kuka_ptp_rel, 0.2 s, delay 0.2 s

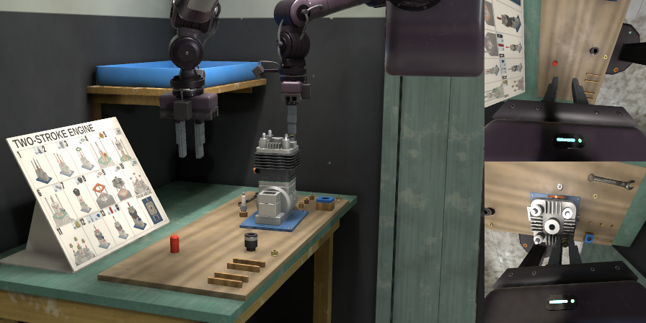R joints 99 60 -111 115 -76 -2 132, 416 -260 239, 0 0 -100, 22 -98 0, 12. L joints 102 28 -120 90 -60 13 -114, 522 118 234, 1 -11 -99, -100 -5 0, 26. Torso joints 858. Base. Camera -91 1473 475, 34 -92 -17, -94 -35 0

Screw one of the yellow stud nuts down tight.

R: PTP_REL {A1 -0.04, A2 0.03, A3 0.16, A4 0.01, A5 -0.12, A6 0.04, A7 2.08}
R: GRIP(27.1)
L: PTP_REL {A1 0.06, A2 0.00, A3 0.02, A4 0.01, A5 -0.05, A6 0.05, A7 0.01}
